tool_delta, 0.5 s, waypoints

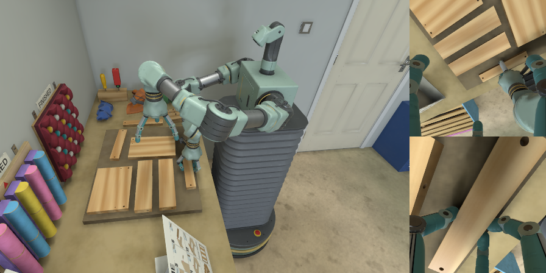R -18 860 816, -4 100 0, 99 4 16, 36, tips 0 -38 146, 11 16 141, -11 16 141. L -151 575 732, 0 100 0, -16 0 99, 142, tips 0 82 147, 71 -41 147, -71 -41 147. Base. Camera 900, 4 63 78, 100 -6 0

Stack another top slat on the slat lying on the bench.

R502498466500500502486t500527491i492486493m508486493 L500500500 B500500500
